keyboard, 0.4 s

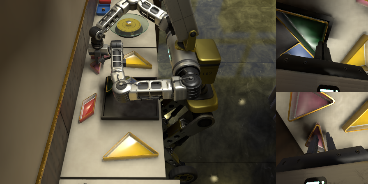R -230 1050 1213, 0 100 0, 100 0 -3, 24. L -110 1037 1079, 0 100 0, 0 0 100, 2. Base. Camera 1085, 0 74 68, 100 0 0

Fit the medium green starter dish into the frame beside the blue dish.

R> f4 L> f5 x2
